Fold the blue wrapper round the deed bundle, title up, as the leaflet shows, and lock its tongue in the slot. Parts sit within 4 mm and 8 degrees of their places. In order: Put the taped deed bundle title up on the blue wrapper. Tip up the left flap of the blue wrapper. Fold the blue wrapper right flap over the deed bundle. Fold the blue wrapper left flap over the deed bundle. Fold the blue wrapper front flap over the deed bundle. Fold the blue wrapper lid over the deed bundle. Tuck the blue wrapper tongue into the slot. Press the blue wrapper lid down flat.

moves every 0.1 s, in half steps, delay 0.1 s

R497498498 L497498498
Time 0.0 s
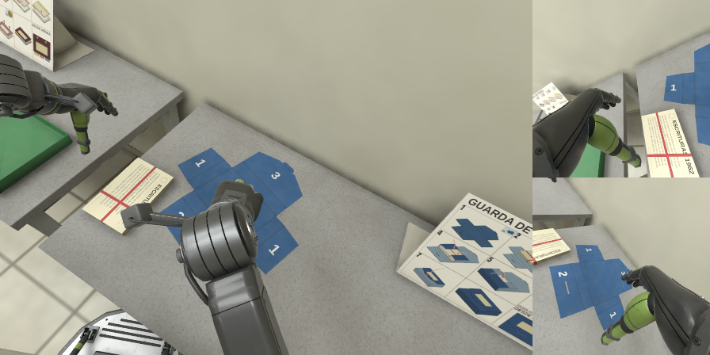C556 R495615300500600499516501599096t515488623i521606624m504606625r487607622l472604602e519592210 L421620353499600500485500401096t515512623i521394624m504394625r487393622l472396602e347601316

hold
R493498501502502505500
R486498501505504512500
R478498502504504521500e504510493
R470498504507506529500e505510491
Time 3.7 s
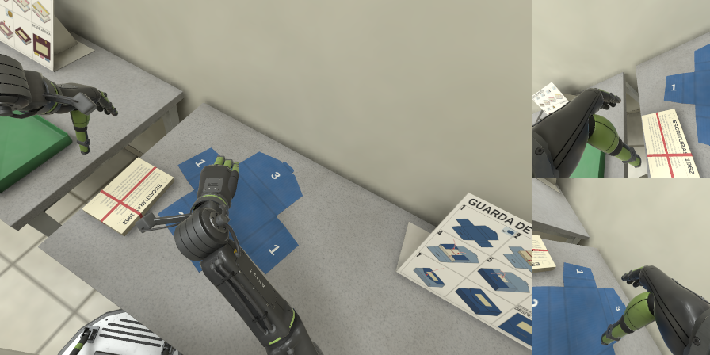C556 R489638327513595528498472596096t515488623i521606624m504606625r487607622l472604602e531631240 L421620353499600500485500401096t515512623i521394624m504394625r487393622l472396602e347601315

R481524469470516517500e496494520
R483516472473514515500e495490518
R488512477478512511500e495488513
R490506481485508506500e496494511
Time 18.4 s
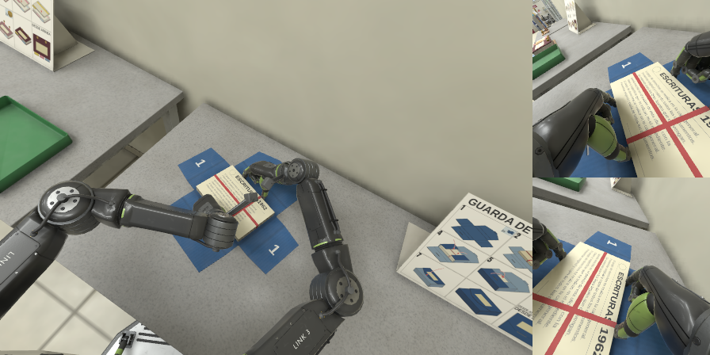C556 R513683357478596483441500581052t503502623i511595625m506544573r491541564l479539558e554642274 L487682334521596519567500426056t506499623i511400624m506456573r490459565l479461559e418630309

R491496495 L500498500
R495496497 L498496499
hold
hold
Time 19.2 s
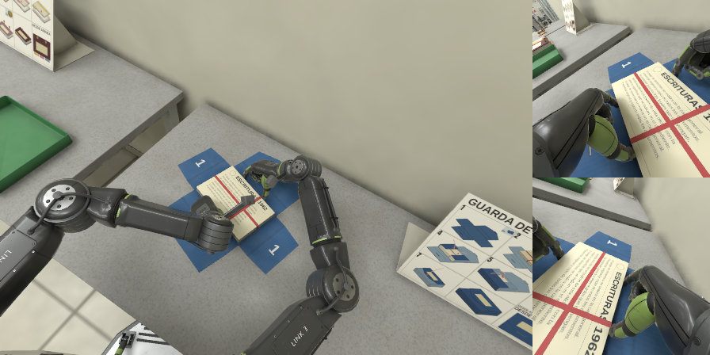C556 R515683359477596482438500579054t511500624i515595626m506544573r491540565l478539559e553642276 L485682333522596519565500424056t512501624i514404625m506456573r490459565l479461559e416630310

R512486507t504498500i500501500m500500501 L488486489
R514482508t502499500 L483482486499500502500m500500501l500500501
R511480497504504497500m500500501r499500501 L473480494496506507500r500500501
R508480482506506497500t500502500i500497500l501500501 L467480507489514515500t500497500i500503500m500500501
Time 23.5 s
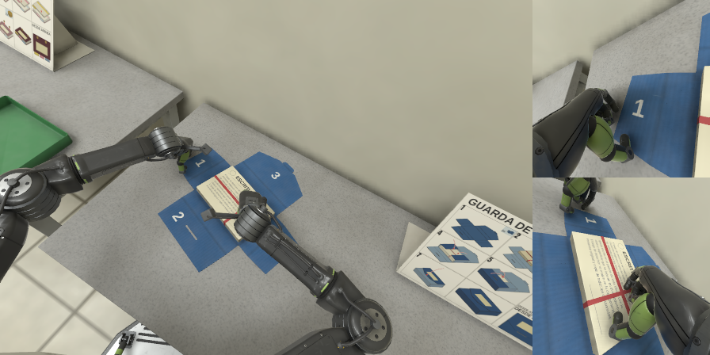C556 R508682334500600501507499600028t516517606i516577608m506544574r490540566l478539560e564639259 L457688381500599489493489401027t516482606i516424607m506456574r490460566l478461560e393633316

L503502486
L503502486
L506504485i500500501
Ri500501500 L507504488
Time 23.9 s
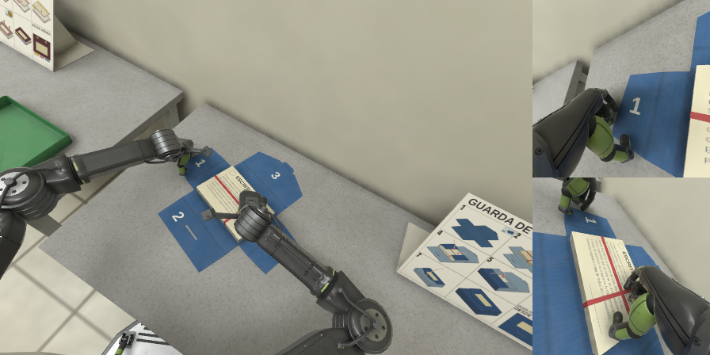C556 R508682334500600500507500600028t516517606i516577608m506544574r490540566l478539560e564639259 L458688379500599490494490401029t516482606i516421608m506456574r490460566l478461560e392632316

hold
Rt504497501 L505506491i500505500
Li501505500
Li501506499
Ri499500500 L501498498500500500500i501507499
L503494495498502499500i501508499
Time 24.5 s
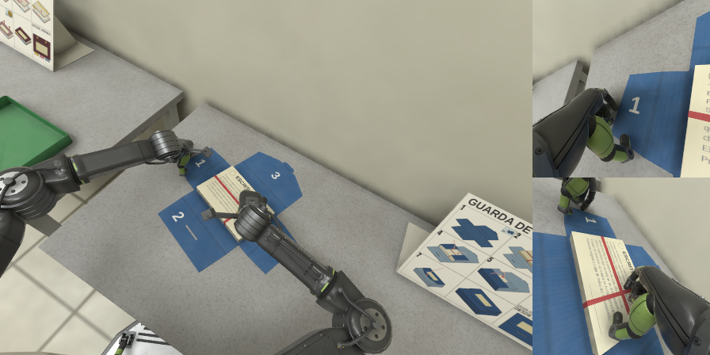C556 R508682334500600500507500600028t516517606i516577607m506544574r490540566l478539560e564638259 L458687379500599490495490401029t516482606i516420608m506456574r490460566l478461560e392632316

Ri500499500 L505488491497504501500
Rt504497501 L507482488i501508498
L510478487
L513476484i501509497
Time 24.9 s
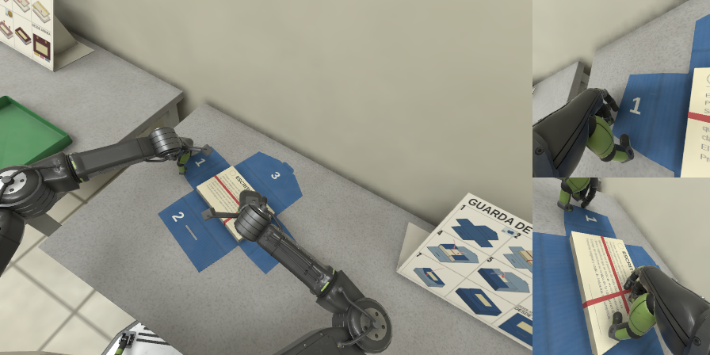C556 R508682334500600500507500600028t516517607i516577607m506544574r490540566l478539560e564638259 L458684378499599489494489401029t516482606i515420609m506456574r490460566l478461560e392630316

L514476483i502510497
L515478481i502511497
L515482481i502512497
L514488483i502512497
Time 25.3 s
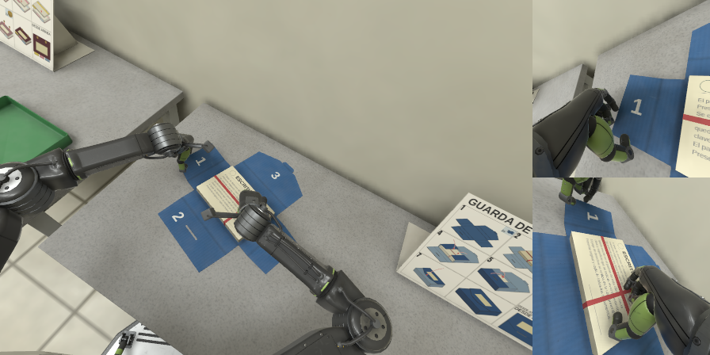C556 R508682334500600500507500600028t516517607i516577608m506544574r490540566l478539560e564638259 L459679377499599490494490401029t516482606i516421608m506456574r490460566l478461560e393627316

L507496492
L495508509i502511497
L487520520494502499500
L485530519491502500500i500504499
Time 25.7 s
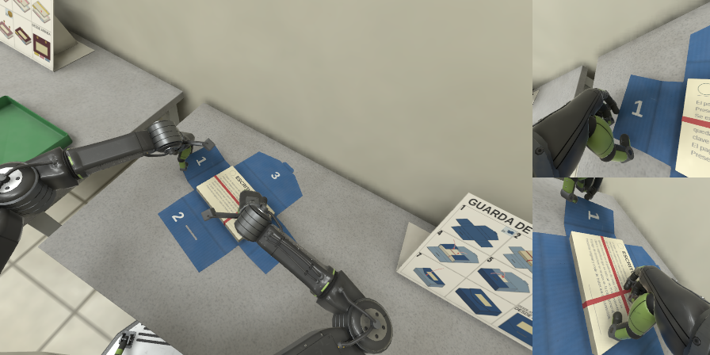C556 R508682334500600500507500600028t517517607i516577608m506544574r490540566l478539560e564638259 L458680379499599488493488401024t516482606i517431605m506456574r490460566l478461560e394628316

L489534512490500501500i500500501
L494534503490500501500i499498502
Rt503498501 L500524491493500501500i499496502
L509508480496500500500i499496501
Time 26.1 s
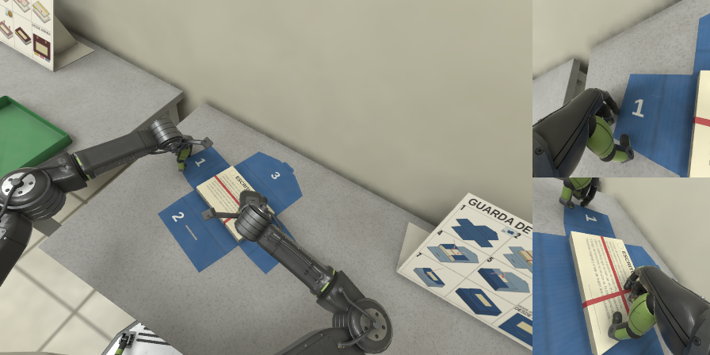C556 R508682334500600500507500600028t517517607i516577607m506544574r490540566l478539560e564638259 L457686380499598481494481402025t516482606i517427607m506456574r490460566l478461560e397632316

L517486473494502499500i500498500
L524462474491502500500i500501500
L530446471488502500500
Rt504498501 L536436465487504499500i501507499
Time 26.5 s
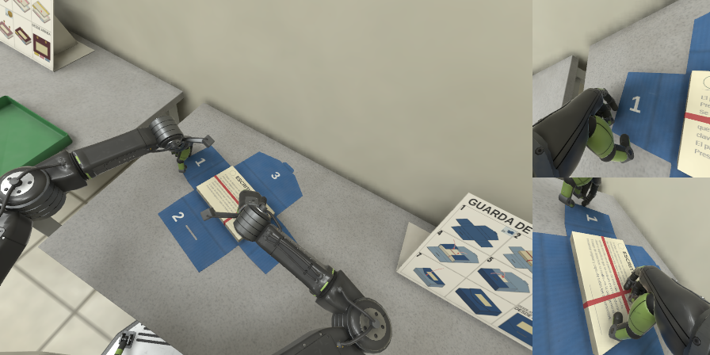C556 R507682334500600500507500600028t515517607i516576607m506544574r490540566l478539560e564638259 L458681377499597477495477403030t516482606i515418609m506456574r490460566l478461560e397630316

L541438459487506499500i501509498
R497520496 L544444454490506501500i501510498
L532460463493504501500i501507499
L512478482
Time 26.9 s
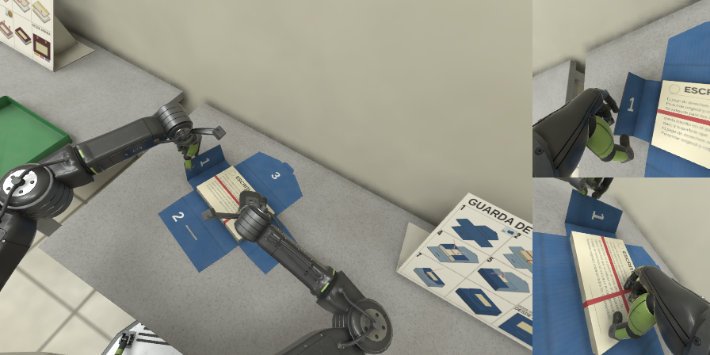C556 R508682334500600500507500600027t517518606i516576607m506544574r490540566l478539560e564638259 L467667368498595470493470405026t516482606i517427606m506456574r490460566l479461560e405622313

Rt503497501 Li500501500
Li500500501
Li500499501
Li500498501
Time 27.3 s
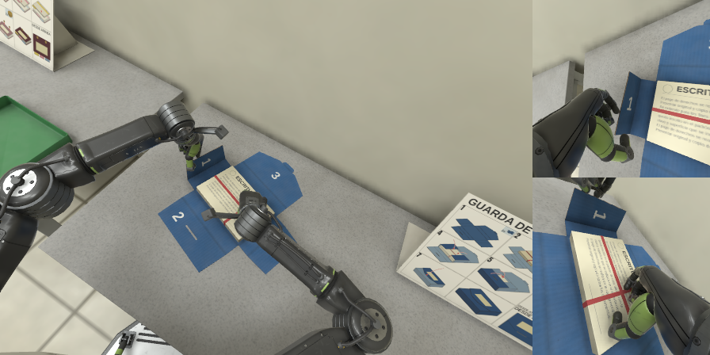C556 R508682334500600500507500600027t517518606i516576607m506544574r490540566l478539560e564638259 L467667368498595469493469405026t516482606i517427607m506456574r490460566l478461560e405621313

hold
Rt503497500 L502496497i500498500
Rt502497500 L516484479502500501500
Rt502497501 L532474458504500500500i500499500
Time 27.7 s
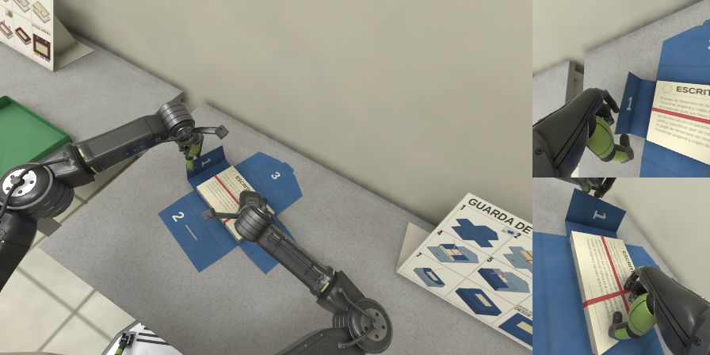C556 R508683334500600500507500600027t516518606i516576607m506544574r490540566l478539560e564638259 L468665366498595470493470405027t516482606i516424608m506456574r490460566l478461560e406621313

L541478447505500496500
L541492447503500490500
L537508450502506485500
L535522453503514483500
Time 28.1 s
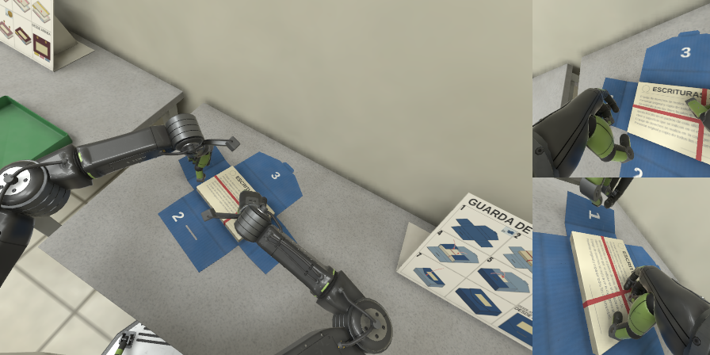C556 R508683334500600500507500600027t516518606i516576607m506544574r490540566l478539560e564639260 L478664355503596473490473404027t516482606i516424608m506456574r490460566l479461560e403619313

Rt502496501 L529534461502518480500
L520544472503518479500
L510546483505518478500
L504544489507518479500
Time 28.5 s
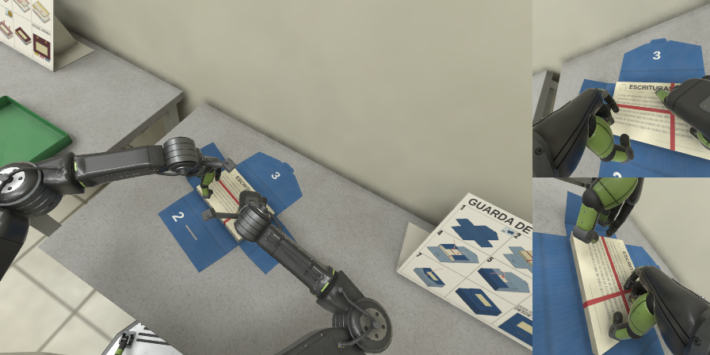C556 R508682334500600500507500600028t516517606i516576607m506544574r490540566l478539560e564638260 L483673348514596474473479406027t516482606i516424608m506456574r490460566l479461560e396627316

L500538496504516481500
L497532501502512485500
L496524503500506491500
L497516501500502496500
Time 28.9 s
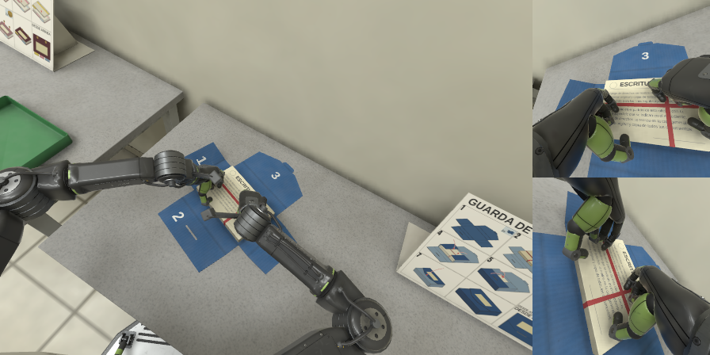C556 R508682334500600500507500600028t515517606i516576607m506544574r490540566l478539560e564638260 L484680347522594474462484409027t516482606i516424608m506456574r490460566l479461560e389634317

L500508500
hold
Rt503497501
hold
R498516495 L497500501i499499500
R505496487 L497508501
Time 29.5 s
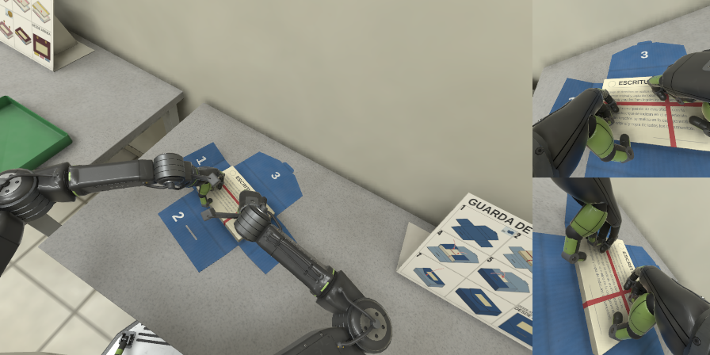C556 R508682334500600500507500600028t516517606i516576607m506544574r490540566l478539560e564638260 L484681347523594474462484409027t516482606i516424608m506456574r490460566l479461560e389635317

R517476477 L497514501
R539474471504498500500
R562486466507496499500t498502499 L496510495i499496502
R586496461510496499500 Li499496503
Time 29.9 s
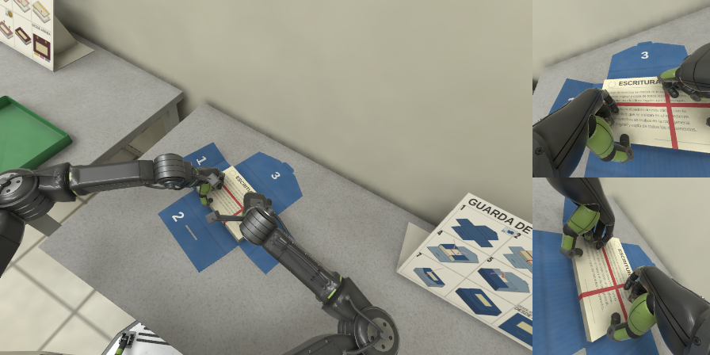C556 R514679329500600501506499600030t518514607i516576607m506544574r490540566l478539560e568637249 L484682348523594475462485409026t516482606i517426606m506456574r490460566l479461560e389635317

R603500459510496499500 Li499495503
R601502453509496500500
R588506448507498499500
R565518445 Li498495503
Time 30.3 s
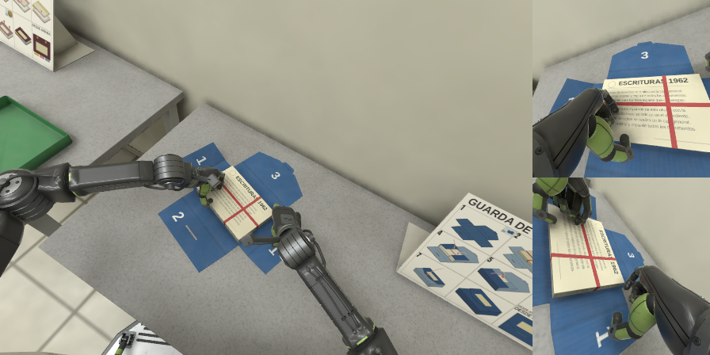C556 R535680320500600508504492600028t516517607i516576607m506544574r490540566l478539560e572634223 L484682348523594476462486409027t516482606i517425606m506456574r490460566l479461560e389635317

R544532446 Li498494504
R520534468
R505528491
R498524503
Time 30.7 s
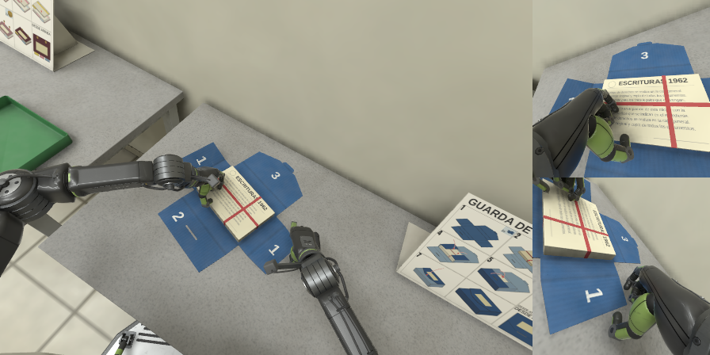C556 R543685311500600509503491600028t516517607i516576607m506544574r490540566l478539560e571632213 L484682347523594476462486409027t516482606i516424607m506456574r490460566l479461560e389635317

R496516507
R495508509 Li498494503
R493508512
R493506517
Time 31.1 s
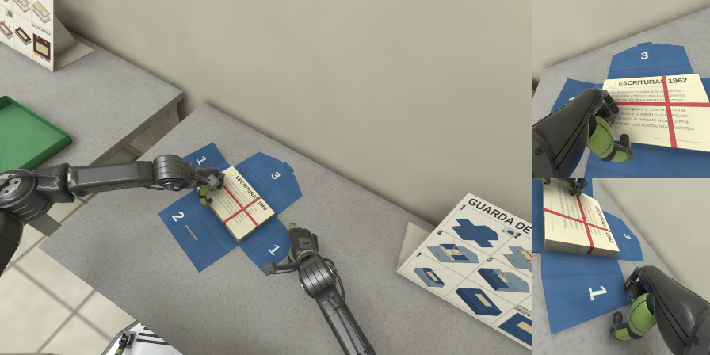C556 R543688312500600509504491600028t516517606i516576607m506544574r490540566l478539560e571633215 L484681347523594476462486409027t516482606i516424607m506456574r490460566l479461560e389635317

R492506518t501500500 L497514501i498494503
hold
R494504510
Rt504502499 Li499495503
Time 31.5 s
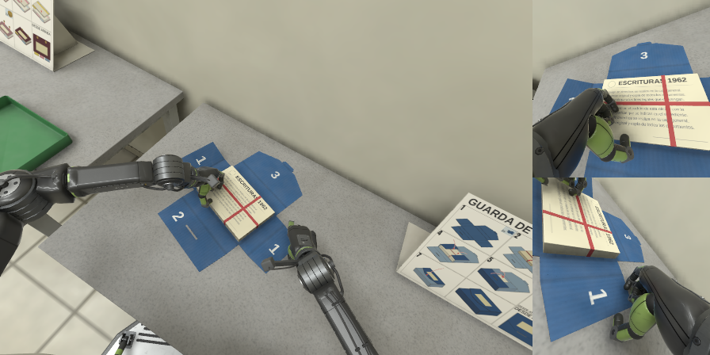C556 R542688313501600508503492600029t514516607i516576607m506544574r490540566l478539560e571633217 L484681347523594476462486408028t516482606i516423608m506456574r490460566l479461560e389635317

hold
Rt505503499
hold
R493502508
R494496506t505503499 L498520499
R497488505t506503499 L498524499
R494480506 L499526497
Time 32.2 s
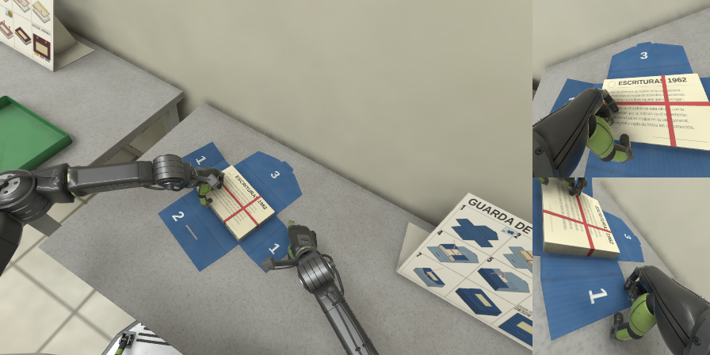C556 R543688313500600508503492600028t515517607i516576607m506544574r490540566l478539560e571633216 L484682348524594476462486408027t516482606i516424607m506456574r490460566l479461560e388635317

R491474509
R489472512
R487470516
R486472517t505501499
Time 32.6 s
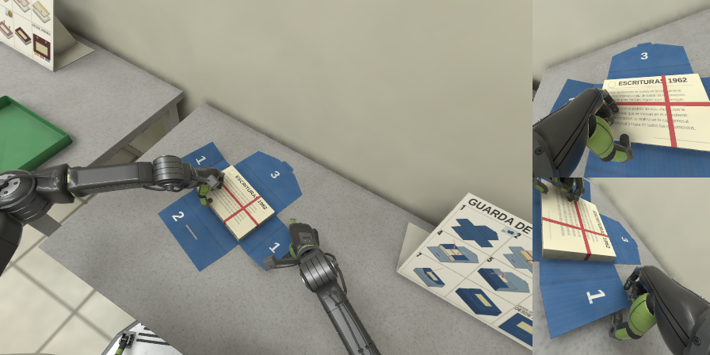C556 R542684314501600509503491600027t516518607i516576607m506544574r490540566l478539560e571633216 L484682348524594477462487408027t516482606i516424607m506456574r490460566l479461560e388635317

R484476516
R487482516
R490490510 Li498493504
R497500496504500500500
